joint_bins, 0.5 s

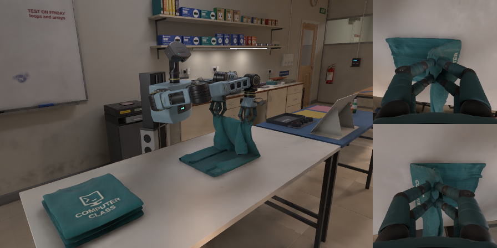R joints 103 17 -90 72 -81 103 -9, 519 -77 998, -4 -10 -99, -42 -90 11, 2, tips 18 -11 128, 19 7 128, -19 8 128, -19 -9 128. L joints 104 26 -83 117 -70 90 157, 329 7 1003, -5 -10 -99, 43 90 -11, 2, tips 18 11 128, 19 -7 128, -19 -8 128, -19 8 128. Torso joints 629. Base. Camera 756 -1333 1346, -41 87 -27, 91 42 -3

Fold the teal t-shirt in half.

120 160 124 166 124 122 133 0 128 128 128 128 128 128 128 128 128 128 128 128 121 103 118 126 115 111 147 0 128 128 128 128 128 128 128 128 128 128 128 128 128 128 128 128
